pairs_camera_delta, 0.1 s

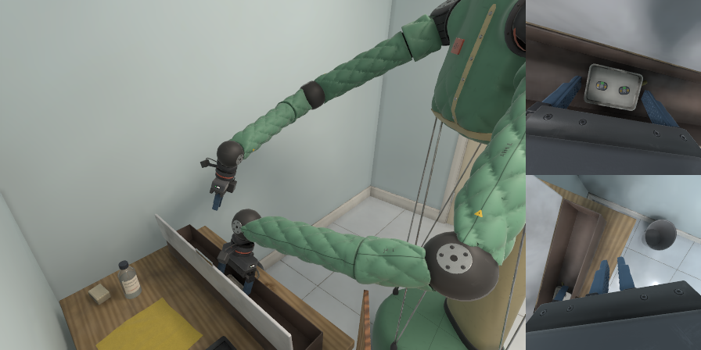R -165 108 1079, -28 85 45, 21 -40 89, 16. L -94 334 905, -24 93 27, -68 -36 64, 106. Camera 1487, -6 -89 -45

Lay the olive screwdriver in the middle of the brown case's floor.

R: position x=+0 y=+1 z=+0 | L: position x=-1 y=-12 z=-7 rotation rx=+0.0 ry=+0.0 rz=+0.0
